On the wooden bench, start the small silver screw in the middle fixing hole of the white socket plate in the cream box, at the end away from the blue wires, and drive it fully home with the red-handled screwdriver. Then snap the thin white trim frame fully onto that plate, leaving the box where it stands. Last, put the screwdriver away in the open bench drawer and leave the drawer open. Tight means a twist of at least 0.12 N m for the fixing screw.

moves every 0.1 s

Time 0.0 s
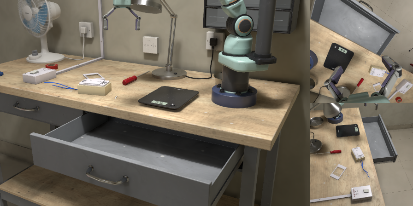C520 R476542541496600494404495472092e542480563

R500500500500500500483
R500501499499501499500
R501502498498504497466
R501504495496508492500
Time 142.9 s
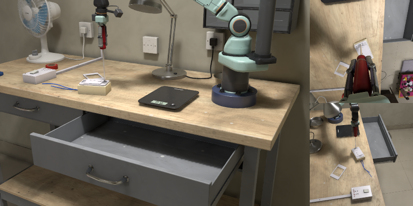C520 R452562597498600500468500405024e518503584

R505485502503503504500
R509485504506506508500
R515487507510509514500
R520491510514513519500
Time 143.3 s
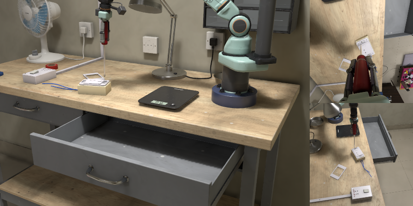C520 R454558598490599507462502408024e523496583

R522500511517517522500
R522509512519521523500e534469495
R520522512519523523500
R520533512518523523500
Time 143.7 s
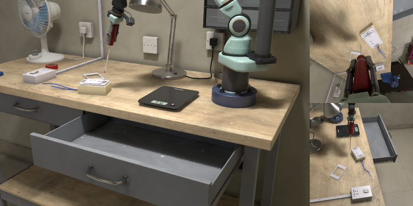C520 R461561601471591530441508419024e534485582

R520543511516520523500
R521548510513517522500
R520549508509513518500
R519547506506509514500
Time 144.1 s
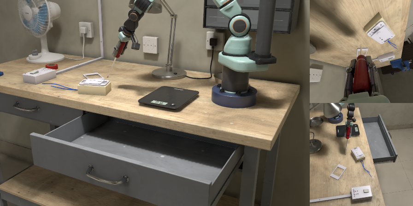C520 R467575605460578548427504432024e532486580

R516543501502505508500
R514539495499502503500
R513538490496501498500
R514538486493500495500
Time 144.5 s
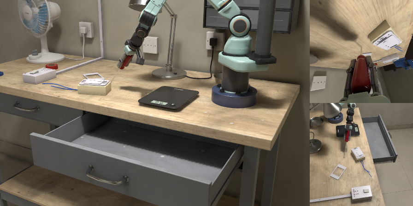C520 R471587603458576549424500434024e526492580

R514540483491500493500
R514540484490500492500
R512539486491500492500
R510537489491500492500
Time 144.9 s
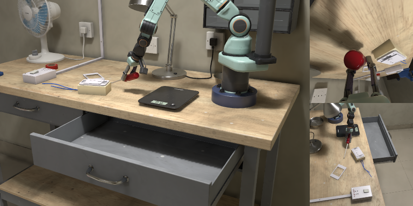C520 R475599599464583542424500434024e522497581

R507533492492500493500
R505527495493500494500e490517510
R503521497e492514509
R502515498496500497500
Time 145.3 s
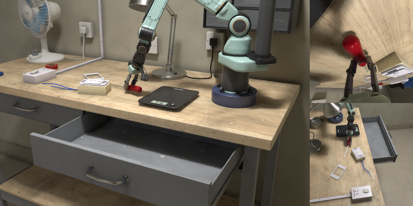C520 R477607597468588537424500434024e519502584

hold
R501504499499500499525
R501504499
hold
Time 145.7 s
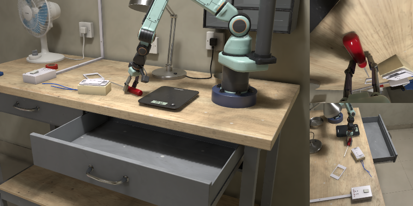C520 R477609597469588536425500434038e518503584

hold
hold
hold
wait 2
R499495500500500500515
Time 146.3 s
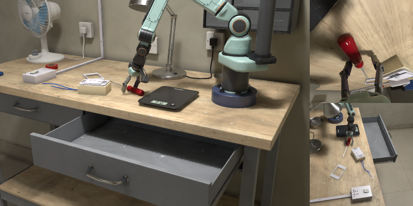C520 R477609597469588535424500434049e518504585

R499489501501499499527
R496481505503494496500
R493476510506488492533
R487474518510478486500
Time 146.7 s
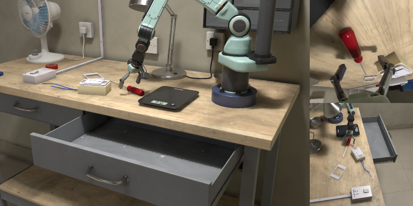C520 R476605598471588536428504431086e520501584

R482474525514470481500
R477477531518462476500
R474481534520457472500
R472486536521454470500
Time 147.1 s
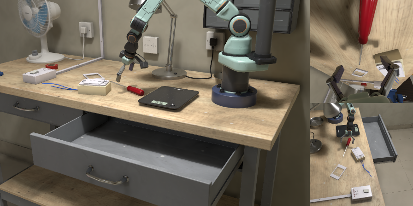C520 R470597606477588541458529414088e520499582

R472489537522454468500
R472493537523454467500
R472497538523454467500
R472502537523454466500
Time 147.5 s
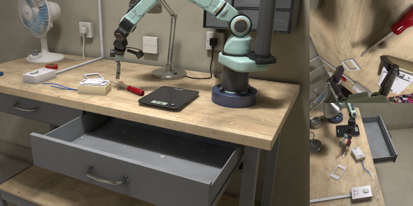C520 R462595617484584552515554417088e515506578

R472505537524455466500
R471508536524455466500
R470511536525455466500
R469513535525455465500
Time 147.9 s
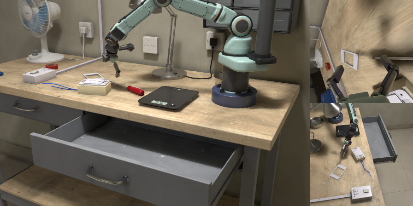C520 R453597629485575564567556451088e509519574

R467515535525455465500
R465515534525455466500
R464515534524456467500
R465513531522458470500
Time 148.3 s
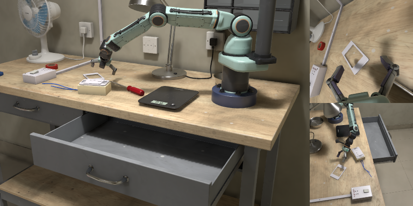C520 R443601639478564574595532501088e506536574

R468511527520462474500
R474509521516470480500
R481506515512478485500
R488504509507487491500
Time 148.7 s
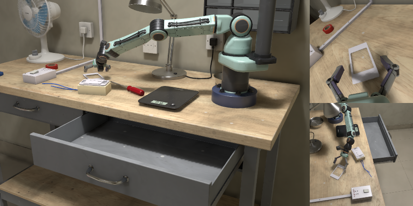C520 R434604646466557575592505538088e506549580

hold
R497501502501497499500
hold
hold
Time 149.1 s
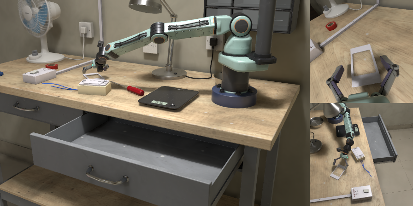C520 R432605648464556575590500544088e507551582

hold
R500503500
R500508500
R501514499
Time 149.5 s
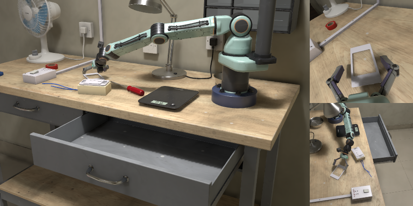C520 R432606648464556575590500544088e507552582

R501518499
R501518499500501500500
R500516499
R500511499
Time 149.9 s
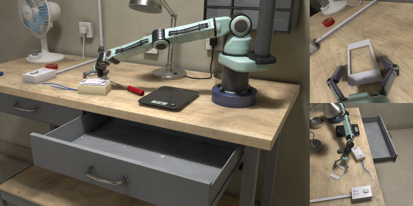C520 R432611647464556575590500543088e508557584

hold
hold
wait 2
R500500500500500500483
hold
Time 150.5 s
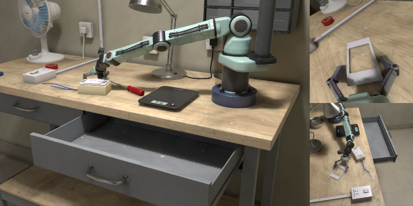C520 R433612647464556575590500543088e509559585

hold
hold
hold
hold
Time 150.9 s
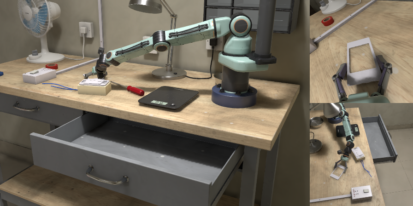C520 R433612647464556575590500543073e509559585

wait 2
R500496500
R500490500
R500481497500498500500
R500473492499496500500
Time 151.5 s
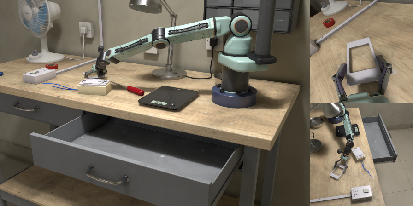C520 R433609647464556575590500544073e508556584

R501468481498491499500
R503465470496486499500e495435465
R506466457495481499500
R509467446494476500500
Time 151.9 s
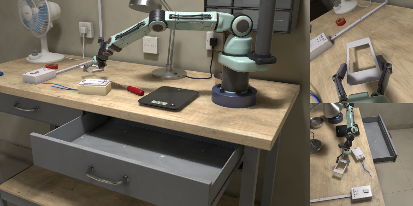C520 R433598638454559567583501556073e505539573

R513469439495474501500
R517471437495473503500
R521473438497473505500
R523477440499472506500
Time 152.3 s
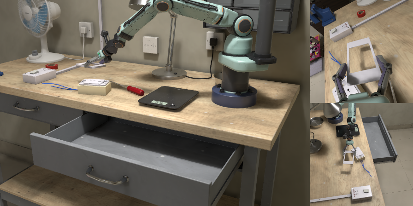C520 R438590619436559548564507577073e510520561

R524485444502471506500
R522496449505469505500
R518511457506470502500
R513522466506471500500
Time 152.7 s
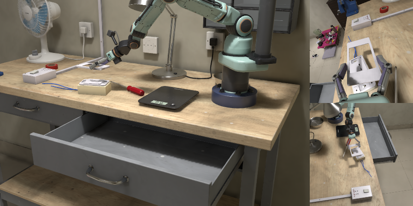C520 R444589604421555528536505593073e514512554

R507528476505476498500
R504529485504482497500
R501523492
R500517496
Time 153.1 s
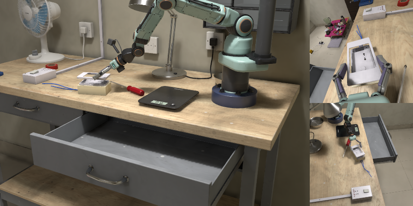C520 R445597599418556515518500598073e512518554

R500510499501498499500
hold
R500502500500499500500
hold
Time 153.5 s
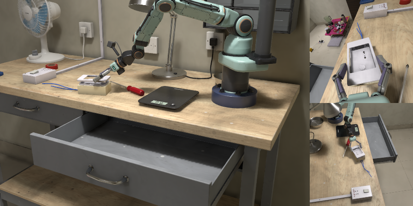C520 R445598599418556514517500599073e511520555

hold
hold
R500502500500501500500
R500505499
R501509499
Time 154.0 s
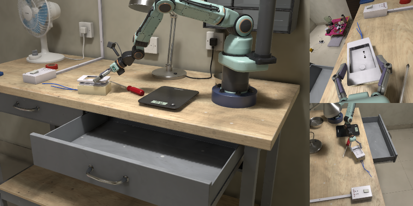C520 R445599599418556514517500598073e511520555

R501511499500501500500
R501510499
R500508500
R500506500
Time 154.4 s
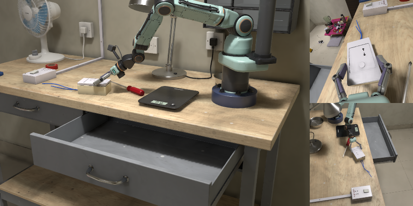C520 R445602598418556515518500598073e510522554

R500503500500500500510
hold
hold
hold
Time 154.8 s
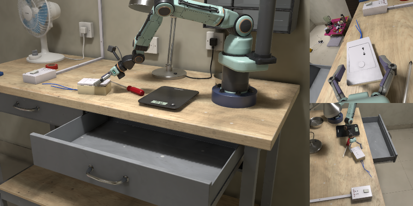C520 R445603598418556515518500598083e510523555

hold
hold
R496496501
R492492501
R489489502
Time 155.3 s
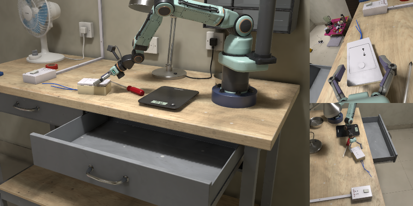C520 R445602599419556515518500598083e510523555

R488488502
R492491502
R495494501
hold
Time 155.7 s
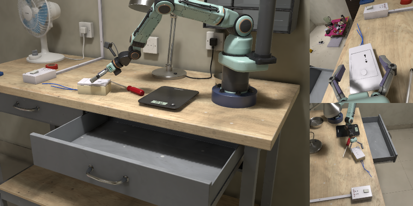C520 R442599599418556515518500598083e511521555

hold
hold
R500500500500500500480
hold
hold
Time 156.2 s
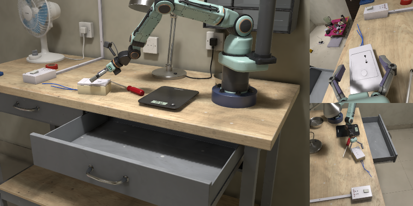C520 R442599599418556515518500598082e511521555

hold
hold
hold
R500501500
R500503500
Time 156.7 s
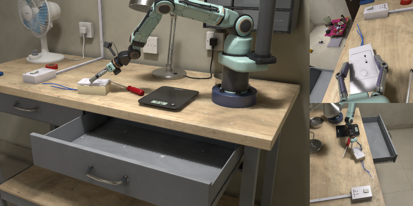C520 R442599599418556515518500598063e511521555

R500506500
R500509500
R500510500
R500511500
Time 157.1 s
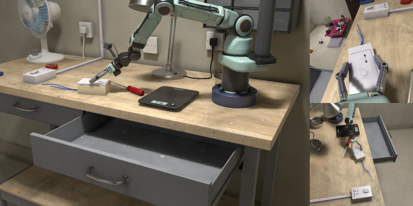C520 R441600599418555515518500598064e510522555

R501512500e497506504
R501514500
R501514500
hold
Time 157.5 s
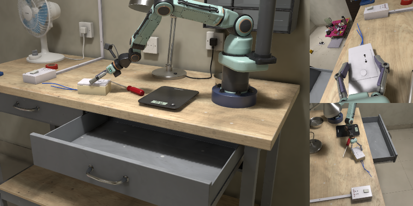C520 R441600599417554515518500598066e510523556

R501514500
hold
hold
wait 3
R502509499
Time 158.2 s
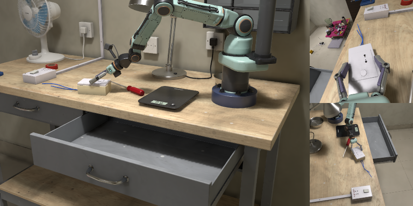C520 R441600599417554515518500598066e510523556

R503504499
R504500499
R504497499500501497517
R504496499
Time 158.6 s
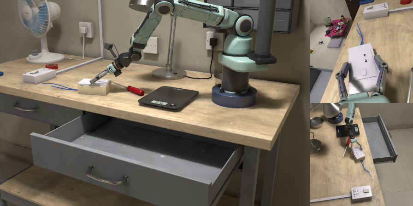C520 R442600599418556515518500598063e510522556

R502497500500500499500
R501497500
hold
R500499500
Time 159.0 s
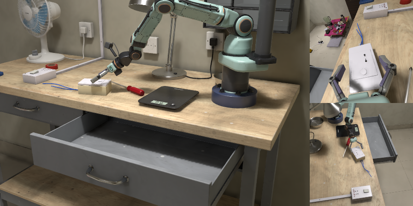C520 R443599599419556515518500598082e511521555

R500500500
R499503500
R499506500
R498509500
R498510500
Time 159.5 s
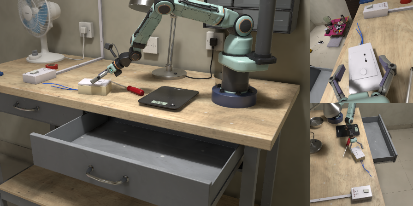C520 R442600599419556515518500598082e510522556

hold
R499505501
hold
hold
